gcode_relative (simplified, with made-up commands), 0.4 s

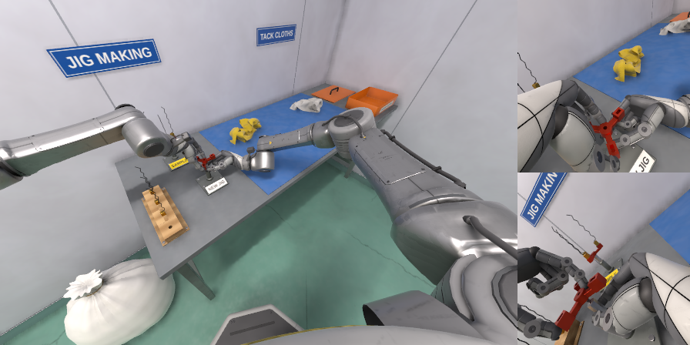R 674 85 72, -31 94 -15, 95 31 -5, 2, tips 16 37 134, 18 61 136, 7 49 68, -11 47 60. L 657 94 119, -1 -39 -92, -100 1 1, 34, tips 13 -14 134, 17 -81 135, 7 -49 68, -11 -47 60. Base. Camera 137 -15 553, 69 -14 -71, -20 -98 0

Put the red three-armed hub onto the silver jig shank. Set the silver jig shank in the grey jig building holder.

T1 G91 G1 X0.0 Y0.0 Z0.0 A0.0 B0.0 C0.0 S0.0
T2 G91 G1 X0.0 Y0.0 Z-6.1 A-0.2 B0.5 C0.0 S18.7
